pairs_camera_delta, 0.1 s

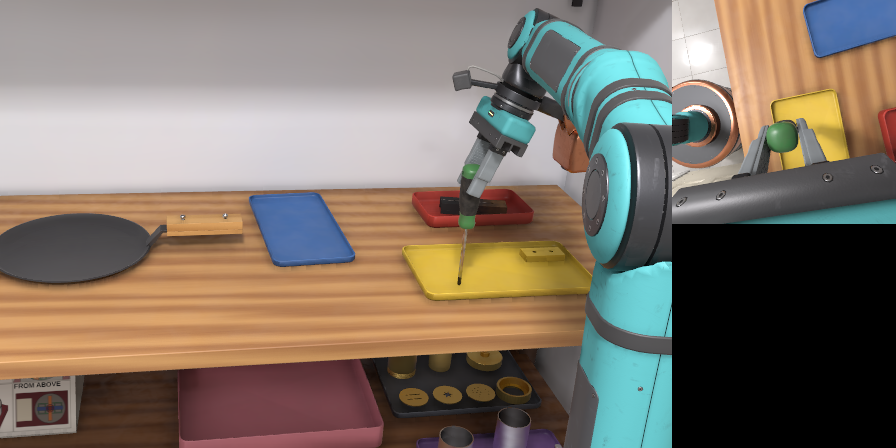R 203 -62 1255, -41 86 32, -20 -42 88, 33. Camera 636, 6 -91 -42

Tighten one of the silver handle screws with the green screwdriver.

position x=-2 y=+9 z=+5 rotation rx=+3.2 ry=+7.0 rz=-14.9 grip=-6
